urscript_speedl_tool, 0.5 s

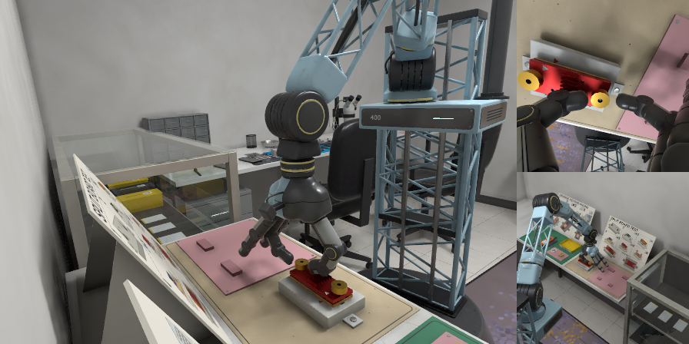R 61 318 540, 0 100 -1, -74 1 67, 37, tips 0 -32 157, 30 119 162, 0 28 160, -30 115 166. Camera 357, -1 24 97, 100 6 0

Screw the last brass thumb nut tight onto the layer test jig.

speedl(in_tool([-0.001, -0.001, -0.023, 0.00, 0.00, 0.00]), a=5)
rq_move(165)
set_thumb([0.000, -0.014, 0.001])
set_index([0.000, 0.008, -0.006])
set_middle([0.000, 0.008, 0.000])
set_ring([0.000, 0.007, -0.006])
